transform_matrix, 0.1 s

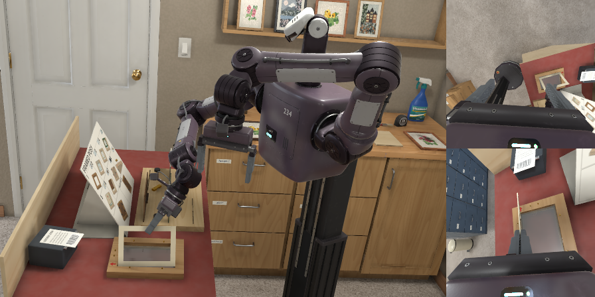R 492 -120 128, 63 8 -77, -39 -83 -41, 1. L 423 182 469, 0 0 -100, 70 -71 0, 110. Base. Camera 985 1108 1020, -47 -78 -41, -88 47 9
right matrix: 0.669 -0.389 0.634 0.492 -0.557 -0.827 0.080 -0.120 0.493 -0.407 -0.769 0.128; gripper: 0.001
left matrix: 0.710 0.704 -0.002 0.423 0.704 -0.710 0.000 0.182 -0.002 -0.001 -1.000 0.469; gripper: 0.110
base: 0.000 0.000 0.000

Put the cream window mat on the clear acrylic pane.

right matrix: 0.659 -0.381 0.649 0.492 -0.553 -0.830 0.075 -0.119 0.510 -0.408 -0.757 0.124; gripper: 0.000
